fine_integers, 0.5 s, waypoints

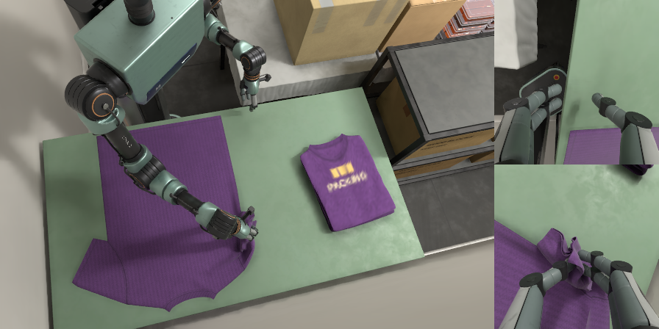R 583 -188 76, 27 33 -91, 96 -16 23, 1, tips 0 -9 144, 12 9 145, -12 9 145. L 282 231 47, 13 -16 -98, 81 -55 20, 45, tips 0 32 145, 12 -30 147, -12 -30 147. Base. Camera 622 -420 1364, -13 31 -94, 81 59 8
58278,-18764,7594,-22473,-19933,-6561,102,0,-885,14386,1152,925,14535,-1151,928,14519,28225,23144,4688,25957,13766,595,4479,0,3170,14544,1151,-3019,14693,-1152,-3019,14693,0,0,0

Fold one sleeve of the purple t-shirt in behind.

60404,-14943,7675,-22262,-20143,-6584,43,0,-665,14307,1151,723,14464,-1151,664,14424,28235,23137,4684,25956,13765,596,4513,0,3087,14541,1152,-3054,14699,-1152,-3054,14699,-1544,-2290,-209
